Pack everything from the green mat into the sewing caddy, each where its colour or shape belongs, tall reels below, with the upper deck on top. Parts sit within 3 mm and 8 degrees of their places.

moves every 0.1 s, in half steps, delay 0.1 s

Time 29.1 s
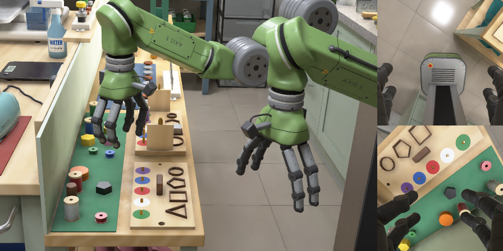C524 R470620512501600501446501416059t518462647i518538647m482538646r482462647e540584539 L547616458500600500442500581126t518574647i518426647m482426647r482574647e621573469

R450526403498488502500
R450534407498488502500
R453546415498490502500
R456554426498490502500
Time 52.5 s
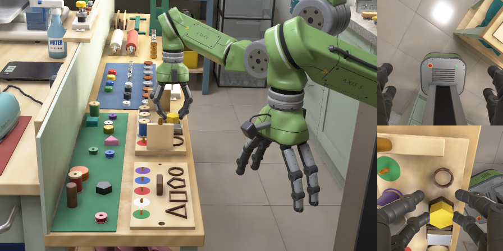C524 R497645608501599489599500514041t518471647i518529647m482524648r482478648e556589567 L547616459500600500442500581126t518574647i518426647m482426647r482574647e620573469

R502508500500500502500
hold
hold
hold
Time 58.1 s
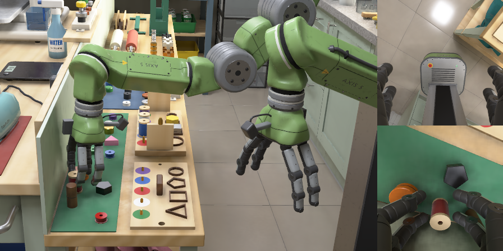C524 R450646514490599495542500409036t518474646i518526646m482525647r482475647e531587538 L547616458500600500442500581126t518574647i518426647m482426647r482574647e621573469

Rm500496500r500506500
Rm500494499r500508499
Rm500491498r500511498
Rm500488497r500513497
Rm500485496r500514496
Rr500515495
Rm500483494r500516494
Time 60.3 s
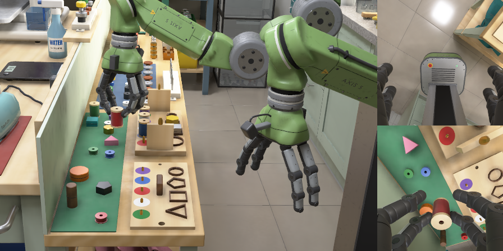C524 R468619552495599490594501467036t518474646i518526646m482521647r482482648e543583553 L547616459500600500442500581126t518574647i518426647m482426647r482574647e621573469

R550514601500450498500
R539540582500458500500e527488516 Le500502500
R527564555502470500500
R516572527502484500500
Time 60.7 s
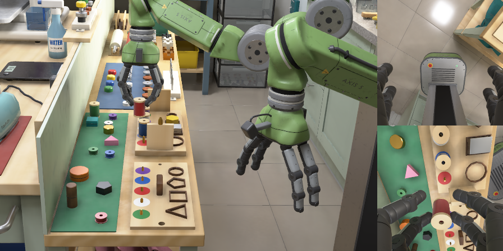C524 R478622572499599489600501501036t518474646i518526646m482521647r482482648e550580558 L547616459500600500442500581126t518574647i518426647m482426647r482574647e621573469

R506564508
R502536500
hold
hold
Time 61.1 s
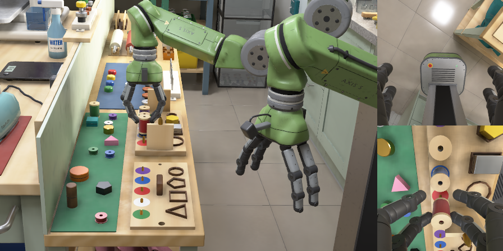C524 R479635575501599489600500508036t518474646i518526646m482521647r482482648e552584559 L547616458500600500442500581126t518574647i518426647m482426647r482574647e620573469

hold
hold
hold
R500504500500500502500
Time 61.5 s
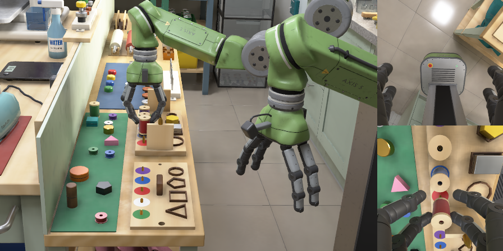C524 R479635575500599489600501508036t518474646i518526646m482521647r482482648e552584559 L547616459500600500442500581126t518574647i518426647m482426647r482574647e621573469

R500510500
R502512502500500502500
R502514500
R502520500
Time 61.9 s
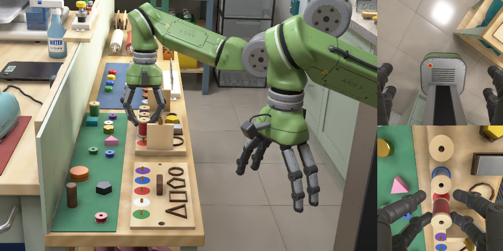C524 R479636575500599489600501508036t518474646i518526646m482521647r482482648e552585558 L547616459500600500442500581126t518574647i518426647m482426647r482574647e620573469

R504524500
R502522500
R502514500
R502506498
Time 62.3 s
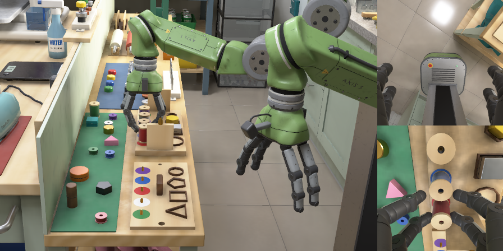C524 R479641575499599489600501508036t518474646i518526646m482521647r482482648e553586558 L547616459500600500442500581126t518574647i518426647m482426647r482574647e620573469

hold
hold
hold
Rm500511500r500489500
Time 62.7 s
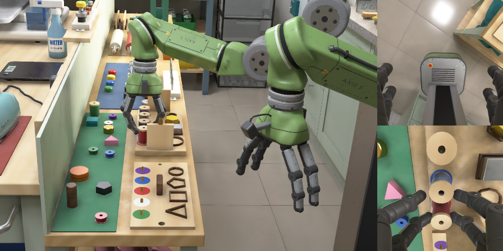C524 R479642575499599489600502508036t518474646i518526646m482521647r482482648e553587558 L547616459500600500442500581126t518574647i518426647m482426647r482574647e620573469

hold
Rm500511499r500489499
Rm500506500
Rm500499500r500500499
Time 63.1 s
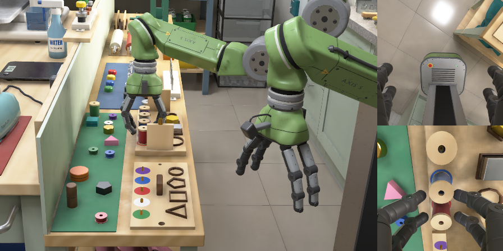C524 R479642575499599489600502508036t518474646i518526646m482530647r482473647e553587558 L547616459500600500442500581126t518574647i518426647m482426647r482574647e620573469

Rm500497500r500502500
Rr500503500
hold
hold
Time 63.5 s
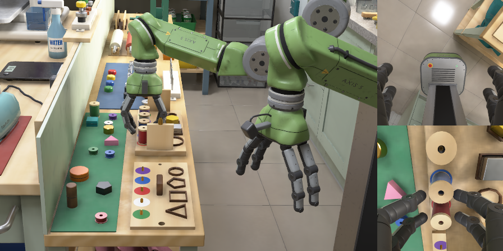C524 R479642575499599489600502508036t518474646i518526646m482529647r482473647e553587558 L547616459500600500442500581126t518574647i518426647m482426647r482574647e620573469

R502478500t500494500i500507500m500504500r500494500
R502454500t500493500i500508500m500505500r500493500
R498432494498506502500
R493426482498512500500
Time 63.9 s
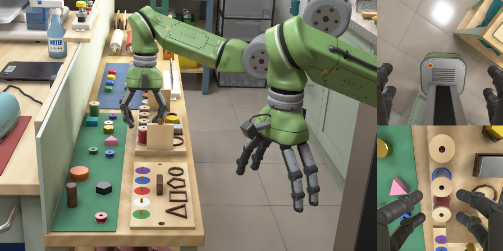C524 R479636575499599490600502508047t518468646i518531646m482532647r482469647e552586558 L547616459500600500442500581126t518574647i518426647m482426647r482574647e620573469

R478446459500528498500
R464474438500540498500
R456496426500548500500
R456502426500550500500
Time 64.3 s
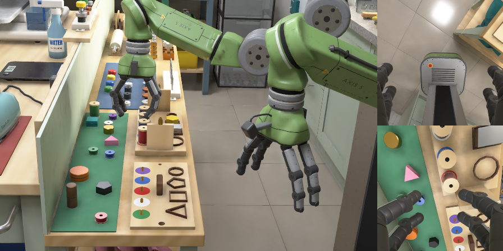C524 R473628566497599490599501486051t518467646i518533646m482533647r482467647e549583557 L547616459500600500442500581126t518574647i518426647m482426647r482574647e620573469

R456504424500550500500
R456506426498550500500
R458510426498550500500
R458516428498550500500
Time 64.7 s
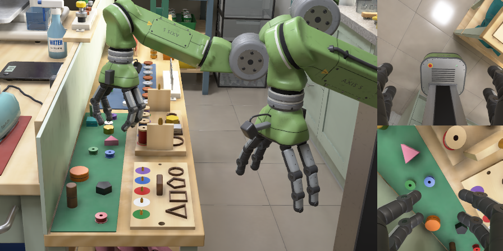C524 R463629551494599491588501453051t518467646i518533646m482533647r482467647e543585553 L547616459500600500442500581126t518574647i518426647m482426647r482574647e621573469

R458522428500552502500
R458526430500552502500
R462536436498550502500
R467546444498548500500
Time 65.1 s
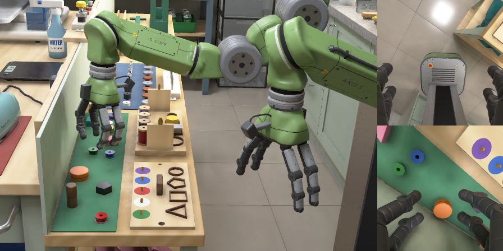C524 R454634536492600494566501425051t518467646i518533646m482533647r482467647e536585548 L547616459500600500442500581126t518574647i518426647m482426647r482574647e621573469

R480552461498542500500
R489546479498534502500
R498530492498520502500
hold
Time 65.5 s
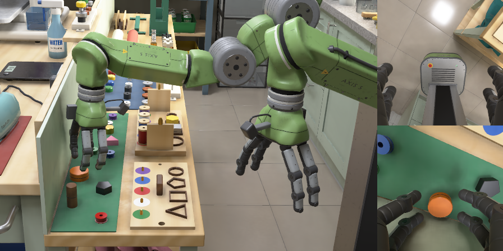C524 R449644529491599496543500410051t518467646i518533646m482533647r482467647e532585544 L547616458500600500442500581126t518574647i518426647m482426647r482574647e621573469

hold
R504498502
hold
hold
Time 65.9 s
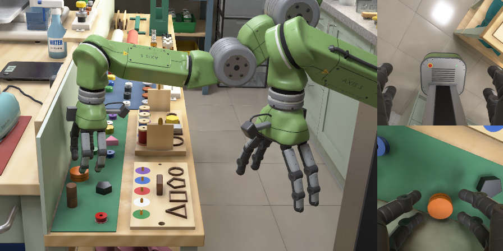C524 R449645529490599495542500409051t518467646i518533646m482533647r482467647e532586544 L547616459500600500442500581126t518574647i518426647m482426647r482574647e621573469

R502508500
R502516500
R502520500
R502518500
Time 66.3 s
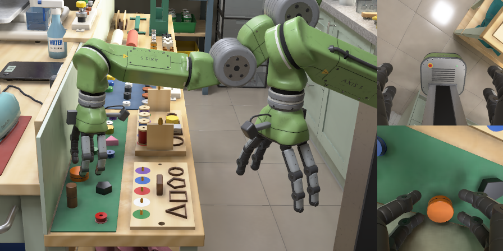C524 R449647529491599495542500409051t518467646i518533646m482533647r482467647e532586544 L547616458500600500442500581126t518574647i518426647m482426647r482574647e621573469

R502516500
R504510500
R502502500
hold
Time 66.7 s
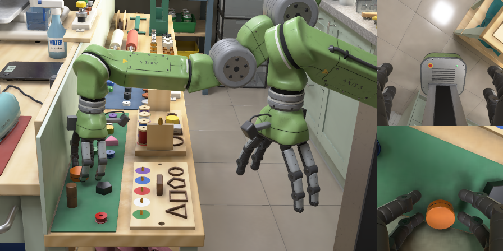C524 R449650529491599495542500409051t518467646i518533646m482533647r482467647e532586544 L547616459500600500442500581126t518574647i518426647m482426647r482574647e621573469

R502498500
hold
Rm500491500r500509500
hold
Rr500507500
Rm500495499r500505499
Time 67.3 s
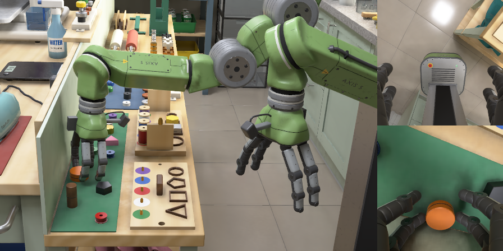C524 R449651529490599495542500409051t518467646i518533646m482528647r482472647e532586544 L547616459500600500442500581126t518574647i518426647m482426647r482574647e621573469

Rm500492498r500507499
Rm500490498r500510498
Rm500487497r500513498
Rm500485496r500515497
Rm500483496r500516496
hold
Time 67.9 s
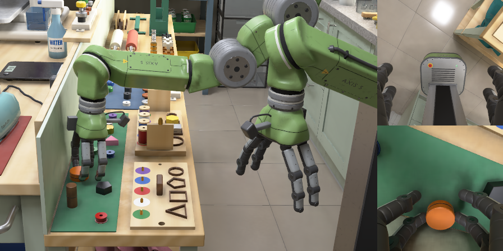C524 R449651529490599495542500409051t518467646i518533646m482527647r482473647e532586544 L547616459500600500442500581126t518574647i518426647m482426647r482574647e621573469

hold
R502476502502494500500
R504452504502486500500
R513422511500474500500
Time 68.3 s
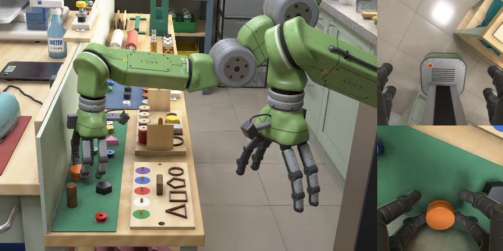C524 R449648530490599496545501410051t518467646i518533646m482526647r482473647e532586544 L547616458500600500442500581126t518574647i518426647m482426647r482574647e621573469

R525406523500464500500
R540400536500458500500
R553408549500456500500
R566424562500456498500
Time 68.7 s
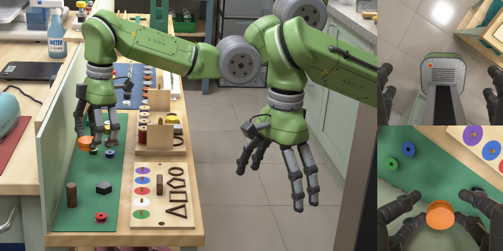C524 R455630535491599493565501424051t518467646i518533646m482526647r482473647e535585546 L547616459500600500442500581126t518574647i518426647m482426647r482574647e621573469

R572438570500456498500
R579454576500456498500
R581468579502456498500
R585480581502456498500
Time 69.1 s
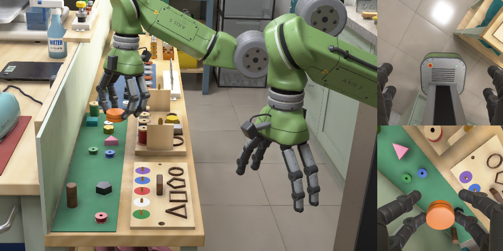C524 R470618549493599491585501448051t518467646i518533646m482526647r482473647e545583552 L547616459500600500442500581126t518574647i518426647m482426647r482574647e621573469

R585492581502456498500
R585506583502454498500
R583520581502454498500
R581538577500456498500
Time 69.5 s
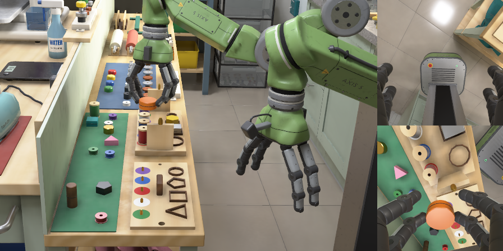C524 R486617566496599490597501477051t518467646i518533646m482526647r482473647e558580555 L547616459500600500442500581126t518574647i518426647m482426647r482574647e620573469

R572558568500458498500
R551582547502464498500
R527596524502472500500
R511588509502484500500
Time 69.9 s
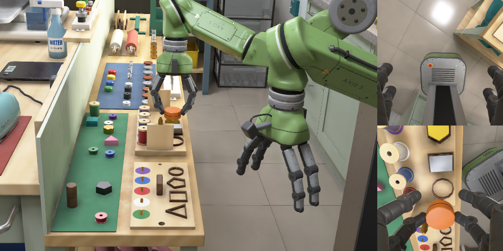C524 R499631577500599489600500504051t518467646i518533646m482526647r482473647e567582554 L547616458500600500442500581126t518574647i518426647m482426647r482574647e620573469

R504568504
R502536500
hold
hold
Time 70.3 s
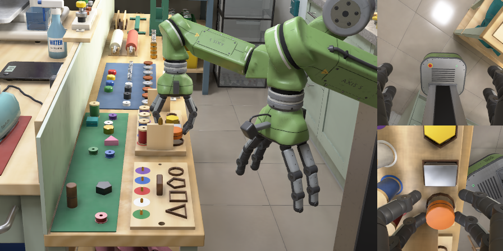C524 R499643578501599490600500508051t518467646i518533646m482526647r482473647e569587554 L547616459500600500442500581126t518574647i518426647m482426647r482574647e620573469

R504498500
R502500500
R502506500498500500500
R502510500
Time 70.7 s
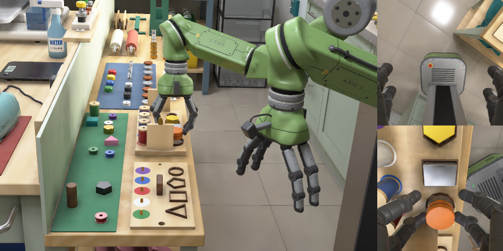C524 R499643578501599490600500508051t518467646i518533646m482526647r482473647e569587554 L547616458500600500442500581126t518574647i518426647m482426647r482574647e620573469

R502514502
R502512500
R502510500
R502508500
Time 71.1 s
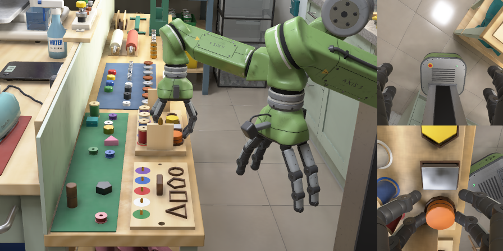C524 R499646578501599489600500508051t518467646i518533646m482526647r482473647e569588554 L547616459500600500442500581126t518574647i518426647m482426647r482574647e620573469

hold
hold
Rm500507500r500493500
Rm500513500r500487500
Rm500513500r500487500
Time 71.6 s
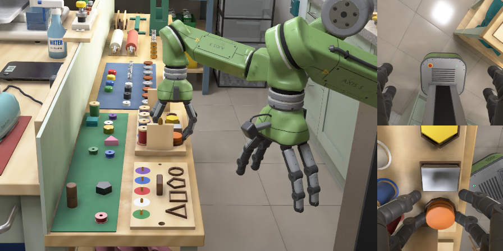C524 R499647578501599489600500508051t518467646i518533646m482527647r482473647e569588554 L547616458500600500442500581126t518574647i518426647m482426647r482574647e620573469

Rr500491499
Rm500500499r500500499
Rm500496499r500504499
hold
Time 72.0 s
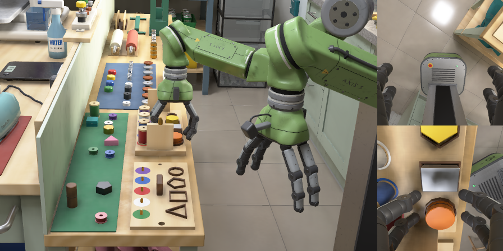C524 R499647578501599489600500508051t518467646i518533646m482539647r482461647e569588554 L547616458500600500442500581126t518574647i518426647m482426647r482574647e620573469

Rr500503500
hold
hold
R502478500500502500500m500498500r500502500
R500456496500506500500
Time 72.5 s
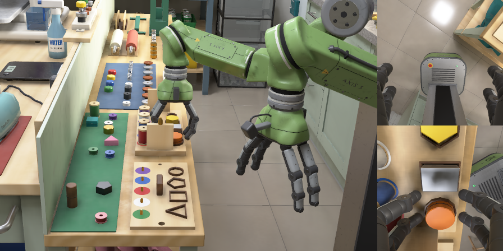C524 R499647578501599489600500508051t518467646i518533646m482535646r482465646e569588554 L547616458500600500442500581126t518574647i518426647m482426647r482574647e620573469

R493432482500518500500r500501500
R482420465500530500500
R469422442500538500500
R458434424498542500500
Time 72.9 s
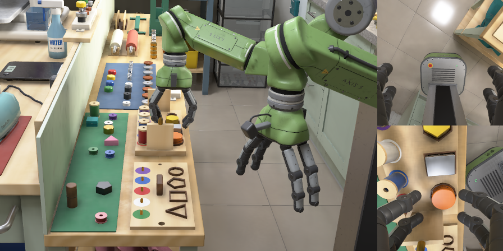C524 R497635575499599489600500497051t518467646i518533646m482533646r482467646e569585554 L547616459500600500442500581126t518574647i518426647m482426647r482574647e620573469

R453452413498542500500
R449462409498542500500
R448472405500540500500
R446478405500540500500
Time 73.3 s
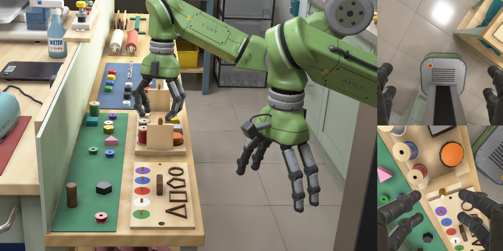C524 R487624558496599490595501468051t518467646i518533646m482533646r482467646e563584553 L547616458500600500442500581126t518574647i518426647m482426647r482574647e620573469

R446486405498540500500
R446490405498542500500
R446494403498542502500e448494473 Le500502500
R446500403498542502500
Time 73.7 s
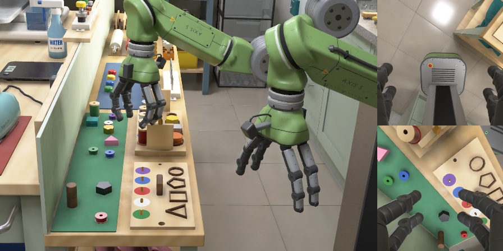C524 R476621539494599492581500442051t518467646i518533646m482533646r482467646e552585549 L547616458500600500442500581126t518574647i518426647m482426647r482574647e620573469

R446506403498542502500
R446512405498542500500
R446518407498540500500
R449526409498540502500
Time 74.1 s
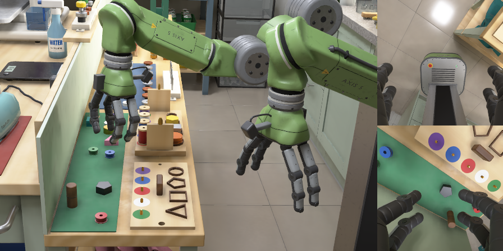C524 R464622519492600494561500421051t518467646i518533646m482533646r482467646e540583542 L547616458500600500442500581126t518574647i518426647m482426647r482574647e621573469

R451540415500540502500
R458550426500538502500
R471554450498532502500
R486548473498524502500
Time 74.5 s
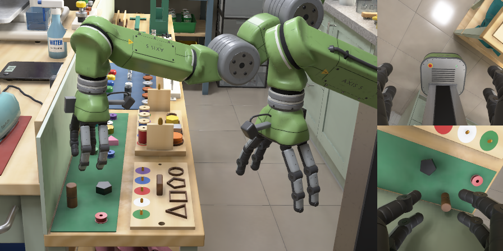C524 R454630501491600497536501407051t518467646i518533646m482533646r482467646e530581532 L547616458500600500442500581126t518574647i518426647m482426647r482574647e621573469

R496532492498514502500
hold
hold
R502498502
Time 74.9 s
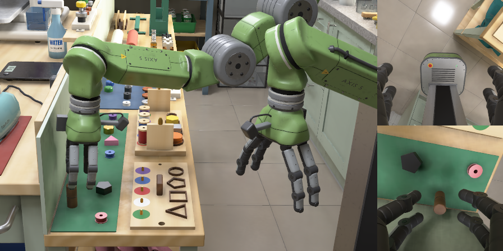C524 R452637497490600498525500403051t518467646i518533646m482533646r482467646e528581530 L547616458500600500442500581126t518574647i518426647m482426647r482574647e621573469

R502500500t500502500i500498500m500497500r500503500
R500512500t500508500i500492500m500492500r500508500
R500524502t500502500i500499500m500499500r500501500
R502530502t500509498i500486497m500486497r500514497
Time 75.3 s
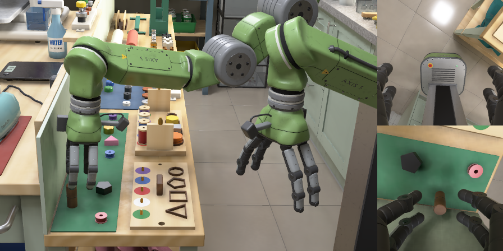C524 R451638497490599497526500403046t518469646i518531646m482531647r482469647e528581530 L547616458500600500442500581126t518574647i518426647m482426647r482574647e621573469

R502528502t500502500i500498500m500498500r500502500
R502520502t500504501i500496501m500496501r500504501
R502512500t500502501i500499501m500499501r500501501
Rt500509497i500486496m500486496r500514496
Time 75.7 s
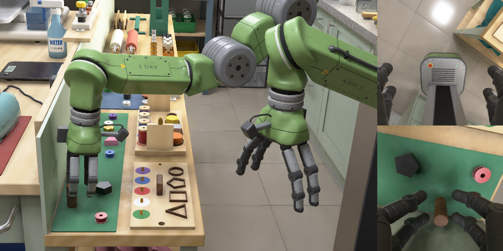C524 R451644498490599498526500403034t518475646i518525646m482524646r482475646e529582531 L547616458500600500442500581126t518574647i518426647m482426647r482574647e621573469

Rt500522491i500468486m500468486r500532486
Rt500503499i500496499m500496499r500504499
Rt500493504i500511505m500507503r500493503
Rt500488505m500497502r500504502
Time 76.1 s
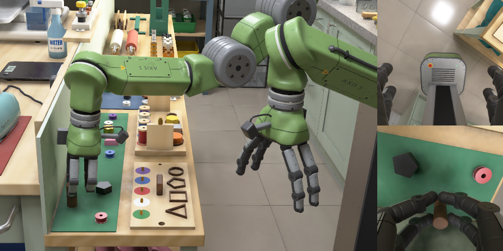C524 R451644497490599497526500403000t518490641i518504639m482516644r482484644e528582531 L547616458500600500442500581126t518574647i518426647m482426647r482574647e621573469

Rm500492501r500508501
Rm500494501r500506501
Rm500494500r500505500
R504500502m500492498r500508498
